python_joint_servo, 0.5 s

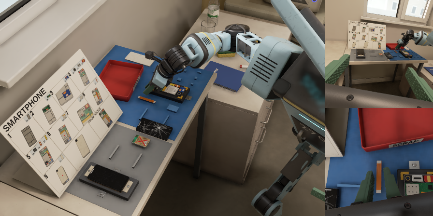R joints -27 53 65 127 -132 80 56, 306 -642 59, 34 -44 -83, -80 -60 -1, 20. L joints 54 29 -2 135 -81 68 -29, 411 107 252, 17 -98 -7, -98 -16 -9, 110. Torso joints 316. Base. Camera 986 257 1081, -45 -54 -71, -76 65 -1
right.servo_j([-0.475, 0.929, 1.129, 2.211, -2.305, 1.398, 0.980])
right.gripper.move(0.020)
left.servo_j([0.945, 0.502, -0.031, 2.349, -1.415, 1.193, -0.513])
left.gripper.move(0.110)
torso.move(0.316)
base.move(0.000, 0.000, 0.000)

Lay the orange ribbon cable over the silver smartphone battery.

right.servo_j([-0.435, 1.020, 1.025, 2.187, -2.384, 1.496, 1.248])
